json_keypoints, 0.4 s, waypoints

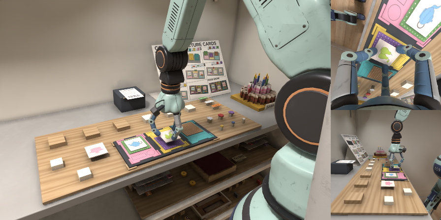R 385 -92 59, 0 0 -100, 96 -26 0, 52, tips 0 -31 145, 32 17 146, -32 16 146. Base. Camera -57 387 460, 62 -65 -44, -71 -70 2
{"arm": {"points": [384.8, -91.4, 178.7, 349.8, -82.1, 58.7, 419.4, -101.1, 58.7], "thumb": [0.0, -30.6, 145.5], "index": [31.7, 16.9, 146.1], "middle": [-31.9, 16.1, 146.1]}, "base": [0.0, 0.0, 0.000]}

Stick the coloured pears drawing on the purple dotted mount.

{"arm": {"points": [384.8, -92.0, 162.0, 357.0, -85.0, 42.0, 412.6, -99.4, 42.0], "thumb": [0.0, -26.6, 144.4], "index": [21.0, 12.5, 143.1], "middle": [-21.6, 12.1, 143.2]}}
